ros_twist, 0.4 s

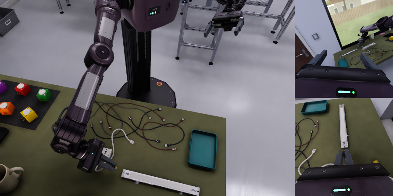R 605 -517 55, 49 50 -72, 71 -71 -1, 9. L 453 79 337, 50 -86 -7, -81 -43 -40, 110. Camera 903 -545 822, -52 32 -79, 52 85 0

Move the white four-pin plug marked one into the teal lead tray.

right_twist: {linear: {x: 0.034, y: 0.111, z: 0.069}, angular: {x: 0.00, y: -0.01, z: 0.06}}
right_gripper: {position: 0.000}
left_twist: {linear: {x: 0.000, y: 0.001, z: 0.000}, angular: {x: 0.00, y: 0.00, z: 0.00}}
left_gripper: {position: 0.110}
